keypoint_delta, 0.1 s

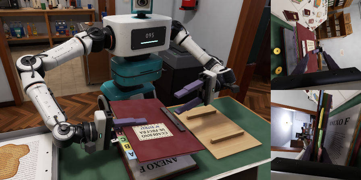R 33 435 536, 92 13 36, -12 99 -5, 28. L 164 368 586, -83 18 -52, -15 -98 -9, 64. Base. Camera 536, 1 48 88, 100 -2 0

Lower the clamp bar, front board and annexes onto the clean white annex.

R499506501497523499505467502 L484514495499500501499500501 B500500500
